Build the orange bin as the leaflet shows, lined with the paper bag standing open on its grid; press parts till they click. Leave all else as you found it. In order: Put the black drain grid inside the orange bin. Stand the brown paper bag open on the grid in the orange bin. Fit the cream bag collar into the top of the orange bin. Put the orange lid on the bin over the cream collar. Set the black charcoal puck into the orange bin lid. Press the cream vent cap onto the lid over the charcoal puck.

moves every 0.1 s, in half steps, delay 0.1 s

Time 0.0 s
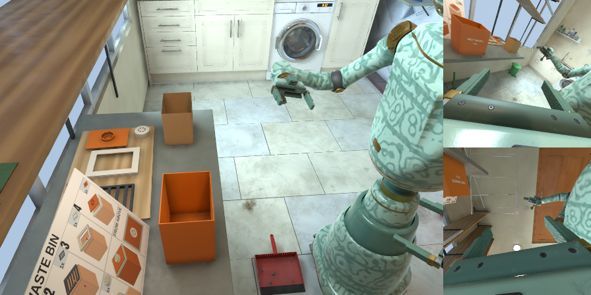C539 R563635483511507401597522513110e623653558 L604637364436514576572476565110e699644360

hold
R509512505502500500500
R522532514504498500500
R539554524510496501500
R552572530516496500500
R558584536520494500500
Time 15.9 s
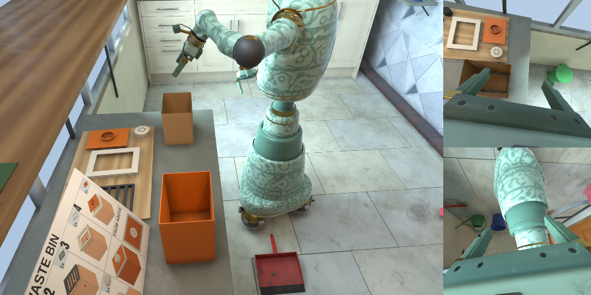C539 R541729669523577440593500536110e585645720 L452631541441581501502500600110e516586476

B522512498
B517509499
B511506499
B506503500
B504503500
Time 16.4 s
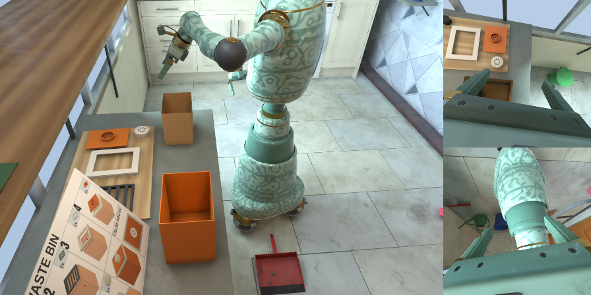C539 R529729665523577440594499535110e574645716 L440631537442581502503500600110e505586472

B508506500
B514512499
B521517498
B525521497
B529523497
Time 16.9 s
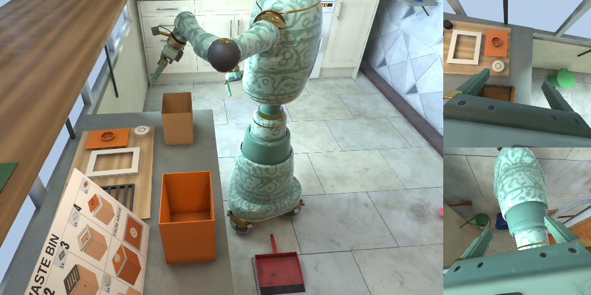C539 R524729661523577440594500535110e568645712 L434631534441581502503500600110e498586468

B530524497
B528522498
B525520498
B520516498
B513511498
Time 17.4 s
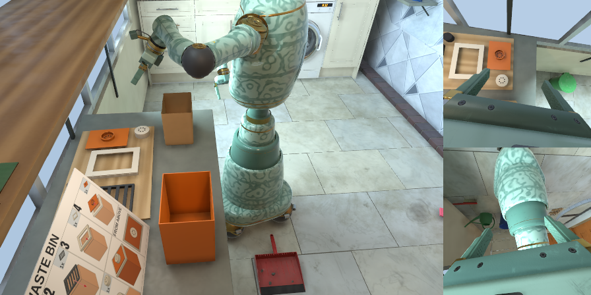C539 R507729652522577440594500534110e551645702 L415631526442581503504500600110e478586459

B506505499
hold
hold
hold
hold
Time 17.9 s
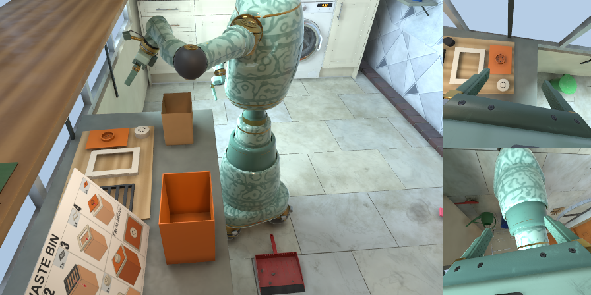C539 R505729651522577440594500534110e550645701 L413631525441581503504500600110e476586458

hold
R502508500e487496512 L500508500e496524500
R502524500e471500525 L500524502e494560499
R500538500e465510530 L500542500e492584499
R500544500e467520526 L498548500e492588499
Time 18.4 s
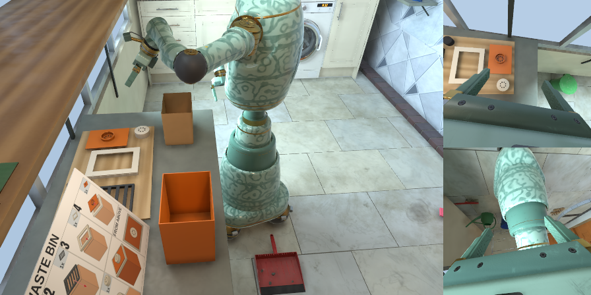C539 R505732650522577440594500534110e545646705 L413635525442581503504500600110e475596458

R500538500e472522521 L500540500500500500500e492580501
R500526502e478514517 L502526500e494564501
Re485502510 L502508500e498538502
Le498516502
L502498500
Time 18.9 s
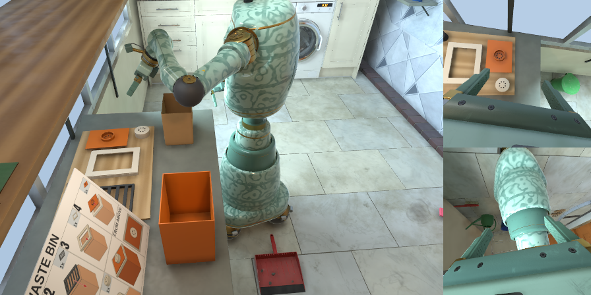C539 R504739651522577440594500534110e540648708 L413642525442581503505500600110e474609458

hold
hold
L484504482500496496495
L467508459497492492480
L450514435497488490500
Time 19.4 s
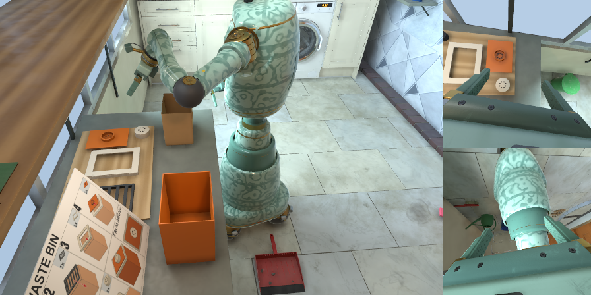C539 R505739651522577440594500534110e540648708 L411642522443582501503500600092e474610458

L441522420497488488485
L437526408499488488500
L441528404499490490497
L447528401499492492500
L455532400501494492500
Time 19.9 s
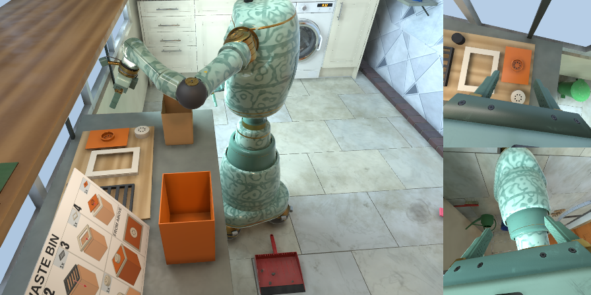C539 R504739651522577440594500534110e540648708 L396648501452587495493502600072e477610457

L460534396501494492500
L466536393501494492500
L476536394501496492500
L484536393501496492500
L492538392501498494500
